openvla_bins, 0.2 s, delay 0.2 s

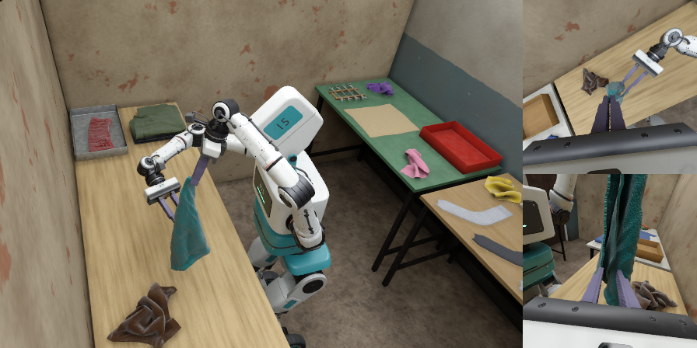R -285 172 1415, 57 78 -26, -75 37 -55, 30. L -208 19 1229, -42 76 49, -8 -57 82, 4. Base. Camera 2134, 11 -75 -66

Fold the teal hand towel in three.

128 129 128 128 128 128 61 128 128 128 128 128 128 0 128 128 128
